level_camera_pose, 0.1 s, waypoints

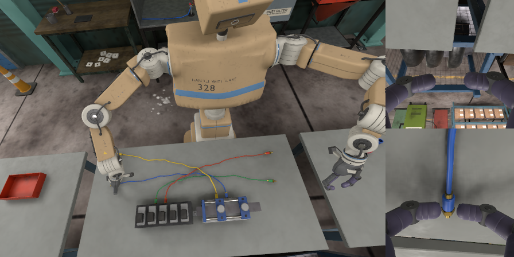R -482 955 216, -40 91 -10, 23 0 -97, 15, tips 0 -17 128, 0 15 128. L 498 706 136, 8 90 -43, 98 0 18, 29, tips 0 23 130, 0 -22 131. Base. Camera 963, -5 86 50, 100 6 0
R379739304460591490523500403015t500500500i500500500 L624677284508590457598500518029t500500500i500500500 B500500500

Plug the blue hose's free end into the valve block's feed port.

R379740304460591490523500403010t500502502i500498503 B500499501
